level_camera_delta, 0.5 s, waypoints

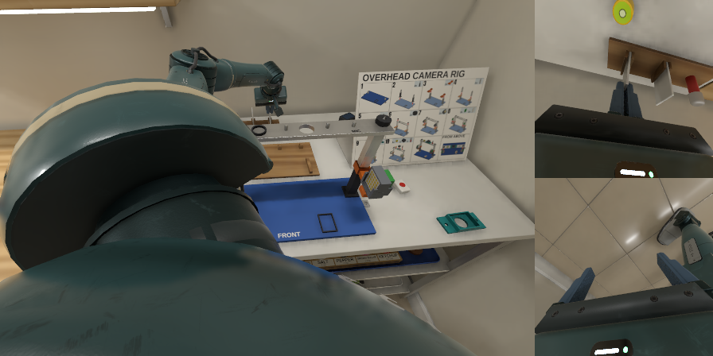R 270 897 -332, 1 100 -1, -94 1 33, 110. L 10 470 774, -1 87 50, -100 3 -8, 4. Base. Head 60 49. Camera 1327, 0 75 66, 100 0 0

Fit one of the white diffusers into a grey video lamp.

R500500500500500500500 L500480500500500500496 B500500500
